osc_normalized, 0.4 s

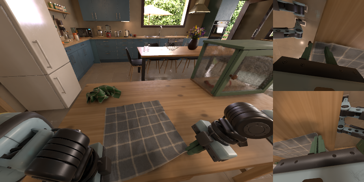R 360 -240 824, 6 39 -92, -100 1 -7, 2. L 328 72 815, 1 -20 -98, 100 7 0, 41. Base. Head -8 35. Camera 235 -12 1214, 81 -11 -57, -14 -99 0

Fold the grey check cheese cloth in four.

[0.000, 0.000, 0.000, 0.000, 0.000, 0.000, 0.90, 0.008, -0.001, -0.011, -0.013, -0.008, -0.011, 0.32, 0.000, 0.000, 0.000, 0.000, 0.000]
